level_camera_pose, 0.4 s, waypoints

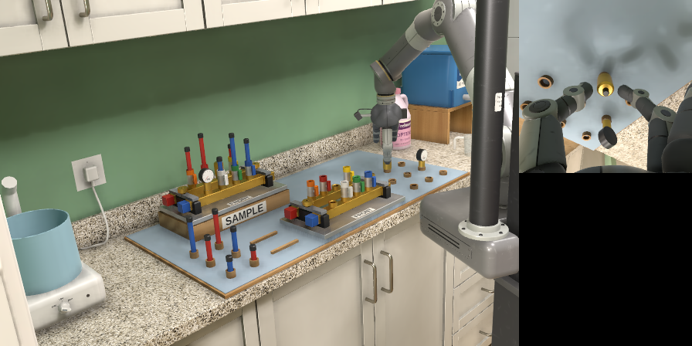R 377 546 1754, 1 100 5, 17 -5 98, 37, tips 0 -32 176, 30 123 159, 0 29 178, -30 124 157. Camera 1502, -3 31 95, 100 9 0
R594637689501600505517495598037t500500500i500500500m500500500r500500500

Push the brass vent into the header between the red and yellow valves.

R594640689501600505517495598037t500501500i500503497
